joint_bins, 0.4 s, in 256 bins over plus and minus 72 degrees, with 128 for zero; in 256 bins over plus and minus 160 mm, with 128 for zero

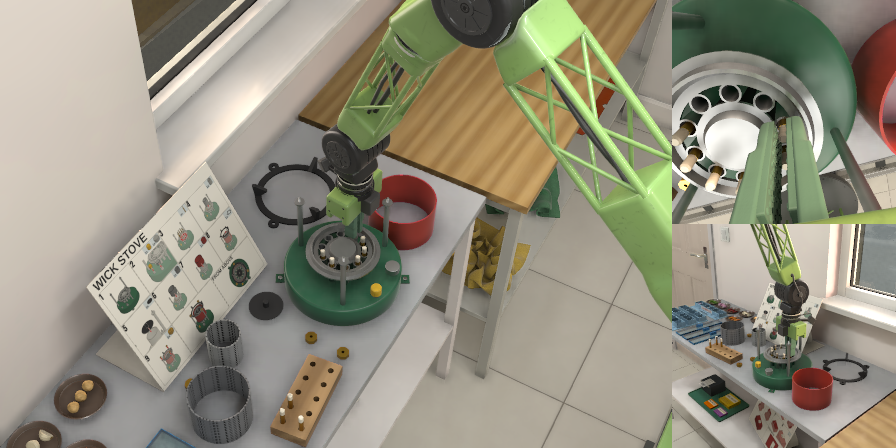R joints 10 48 110 0 22 -6, 809 -133 87, 0 0 -100, -8 -100 0, 7. Torso joints 610. Base. Camera 246 886 1445, 33 -57 -75, -86 -51 0

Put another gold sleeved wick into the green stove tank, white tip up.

128 127 128 128 129 128 55 128 128 128 128
